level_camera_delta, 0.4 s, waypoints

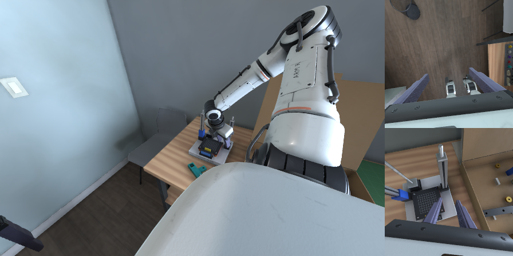R 167 447 519, 35 89 31, 61 4 -79, 44. L -402 399 33, 0 100 0, 50 0 87, 128. Base. Head -60 34. Camera 591, 0 57 82, 100 0 0

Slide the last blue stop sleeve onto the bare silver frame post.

R631500440494547502500 L500500500500500500500 B500500500 E501500
